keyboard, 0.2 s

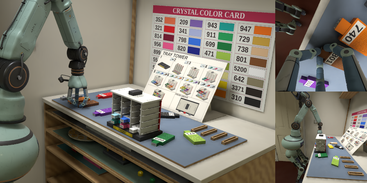R -263 504 1569, 1 100 1, 75 -1 66, 14, tips 0 -10 142, 18 5 145, -16 5 145. Base. Camera 527, 1 26 97, 100 -5 0

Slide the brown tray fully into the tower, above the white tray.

> r8 s1 x14
